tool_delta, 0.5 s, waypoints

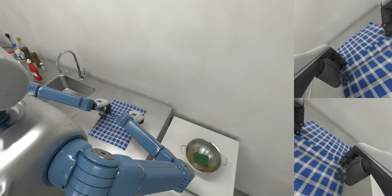R -72 1067 732, 0 100 3, 42 -3 91, 18, tips 21 41 176, 34 78 178, 9 83 178, -14 57 94, -30 56 85. L -299 1068 833, 1 100 2, -41 2 -91, 19, tips 20 -42 176, 34 -81 178, 9 -83 178, -14 -57 94, -31 -56 85. Camera 1149, 2 72 69, 100 -3 0

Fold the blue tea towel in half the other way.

R498492508499500500485t500507500i500492500m500490500r500499500l500500500 L499507510500500501487t502492500i500503500m500510500r500500500l500500500
